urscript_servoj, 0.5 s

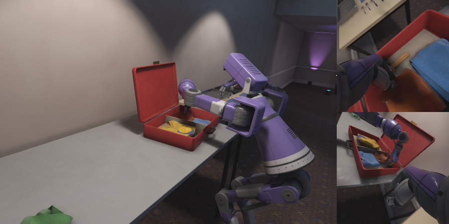R joints 132 85 -72 103 119 -77 -33, 470 -333 182, 5 7 -100, 57 81 9, 30, tips 15 25 124, 21 69 125, 4 69 125, -13 69 122. L joints 131 7 -87 57 97 -85 -29, 602 -14 65, -8 42 -90, -17 89 43, 1, tips 13 -34 124, 22 -51 126, 4 -50 126, -13 -47 122. Torso joints 251. Base. Camera -376 1328 604, 62 -72 -31, -74 -67 9
servoj([2.3052, 1.4781, -1.2518, 1.7942, 2.0826, -1.3497, -0.5808]) # right
rq_move(177) # right
set_thumb([0.015, 0.025, 0.124]) # right
set_index([0.021, 0.069, 0.125]) # right
set_middle([0.004, 0.069, 0.125]) # right
set_ring([-0.013, 0.069, 0.122]) # right
servoj([2.2778, 0.1230, -1.5141, 1.0021, 1.6848, -1.4800, -0.5051]) # left
rq_move(253) # left
set_thumb([0.013, -0.034, 0.124]) # left
set_index([0.022, -0.051, 0.126]) # left
set_middle([0.004, -0.050, 0.126]) # left
set_ring([-0.013, -0.047, 0.122]) # left
set_torso([0.251])
set_base([0.000, 0.000, 0.0000])

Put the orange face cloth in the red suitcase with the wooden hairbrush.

rq_move(176) # right
set_thumb([0.015, 0.024, 0.124]) # right
servoj([2.2724, 0.1327, -1.4981, 1.0135, 1.6896, -1.4619, -0.5044]) # left
rq_move(255) # left
set_thumb([0.022, -0.081, 0.097]) # left
set_index([0.017, -0.021, 0.109]) # left
set_middle([0.006, -0.033, 0.117]) # left
set_ring([-0.013, -0.048, 0.122]) # left
